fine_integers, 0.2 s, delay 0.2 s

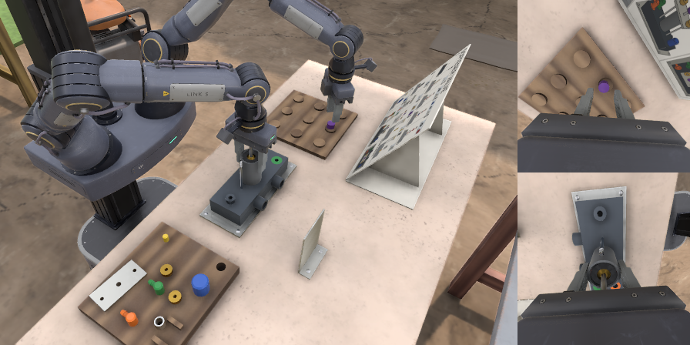R 511 -4 107, 0 0 -100, -100 -1 0, 51. L 581 320 70, 0 0 -100, 71 -70 0, 37. Base. Camera 890 -570 806, -36 57 -73, 84 54 1
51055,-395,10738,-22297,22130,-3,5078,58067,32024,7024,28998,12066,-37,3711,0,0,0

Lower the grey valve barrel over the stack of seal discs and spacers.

51061,-421,10649,-22311,22127,-5,6079,58066,32020,7092,29001,12066,-24,3711,-27,23,-1
